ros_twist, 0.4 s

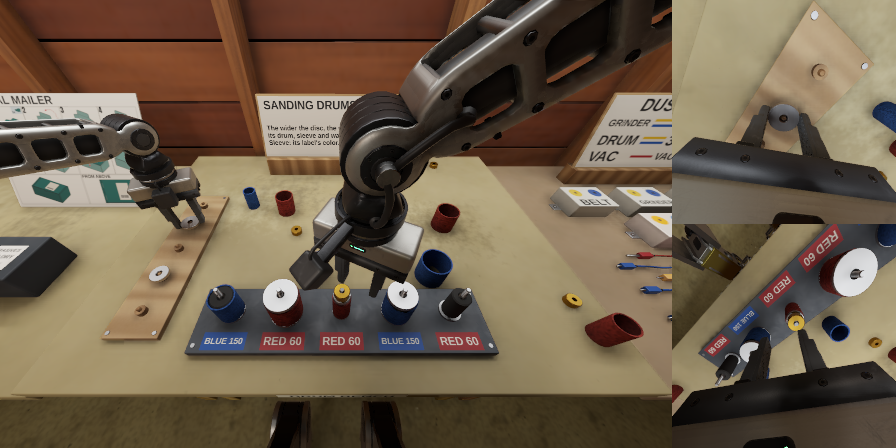R 281 -33 966, 0 0 -100, 46 89 0, 39. L 492 352 874, 0 0 -100, 38 -92 0, 41. Base. Head 0 47. Camera 120 1 1259, 68 0 -73, 0 -100 0

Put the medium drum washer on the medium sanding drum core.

right_twist: {linear: {x: 0.002, y: -0.235, z: 0.008}, angular: {x: 0.00, y: 0.00, z: 0.00}}
right_gripper: {position: 0.039}
left_twist: {linear: {x: 0.000, y: 0.000, z: 0.002}, angular: {x: 0.00, y: 0.00, z: 0.00}}
left_gripper: {position: 0.038}
cmd_vel: {linear: {x: 0.000, y: 0.000}, angular: {z: 0.000}}
head: {pan: 0.00, tilt: 0.00}
